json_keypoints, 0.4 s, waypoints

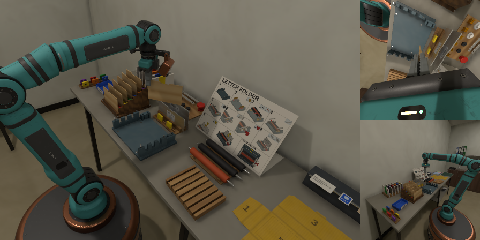R 440 -14 272, 0 -1 -100, 87 49 -1, 3. Camera -162 -809 802, 58 56 -59, 72 -69 6
{"arm": {"points": [441.0, -13.4, 392.5, 430.3, -20.0, 272.6, 450.7, -8.5, 272.4]}}

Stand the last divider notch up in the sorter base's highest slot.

{"arm": {"points": [510.9, 135.8, 403.9, 501.0, 134.6, 283.9, 520.8, 137.4, 283.9]}}
